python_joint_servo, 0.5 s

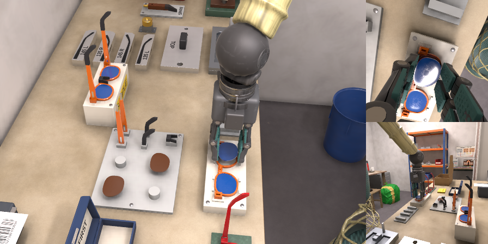R joints 138 -5 42 108 -37 -42 147, 605 148 56, 0 0 -100, -99 -14 0, 38. Torso joints 514. Camera 566 748 684, 16 -71 -69, -97 -24 2
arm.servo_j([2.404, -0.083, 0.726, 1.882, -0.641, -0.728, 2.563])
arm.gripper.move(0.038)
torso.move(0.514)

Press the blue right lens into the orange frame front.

arm.servo_j([2.397, -0.090, 0.723, 1.877, -0.640, -0.726, 2.563])
arm.gripper.move(0.036)
